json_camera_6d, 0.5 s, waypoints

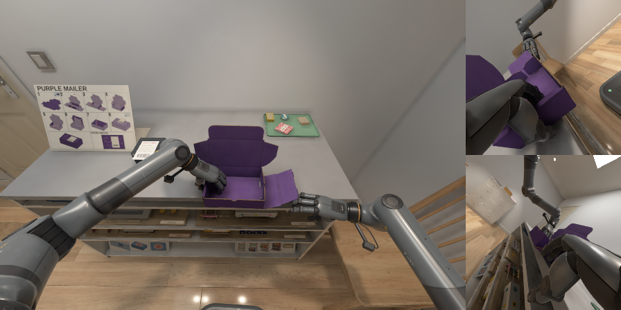R 250 207 634, -53 34 78, -79 -52 -31, 73, tips 17 2 124, 28 92 125, 6 91 125, -17 92 121. L -83 135 690, 4 71 71, -100 -3 9, 43, tips 17 -17 123, 26 -77 124, 6 -76 124, -15 -77 121. Base. Camera 1451, 0 -71 -71
{"right": {"position": [0.250, 0.207, 0.634], "rotation": [-0.300, 0.781, -0.548, -0.795, -0.522, -0.309], "gripper": 0.073, "thumb": [0.017, 0.002, 0.124], "index": [0.028, 0.092, 0.125], "middle": [0.006, 0.091, 0.125], "ring": [-0.017, 0.092, 0.121]}, "left": {"position": [-0.083, 0.135, 0.690], "rotation": [-0.086, 0.708, -0.701, -0.996, -0.035, 0.086], "gripper": 0.043, "thumb": [0.017, -0.017, 0.123], "index": [0.026, -0.077, 0.124], "middle": [0.006, -0.076, 0.124], "ring": [-0.015, -0.077, 0.121]}, "base": [0.000, 0.000, 0.000]}

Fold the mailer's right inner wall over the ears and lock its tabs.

{"right": {"position": [0.215, 0.143, 0.600], "rotation": [-0.234, 0.746, -0.623, -0.929, -0.360, -0.083], "gripper": 0.031, "thumb": [0.018, 0.032, 0.121], "index": [0.026, 0.072, 0.124], "middle": [0.006, 0.079, 0.124], "ring": [-0.016, 0.085, 0.121]}, "left": {"position": [-0.087, 0.146, 0.703], "rotation": [-0.078, 0.700, -0.710, -0.997, -0.053, 0.057], "gripper": 0.047, "thumb": [0.017, -0.017, 0.124], "index": [0.026, -0.077, 0.125], "middle": [0.006, -0.084, 0.127], "ring": [-0.015, -0.077, 0.121]}, "base": [0.000, 0.000, 0.000]}
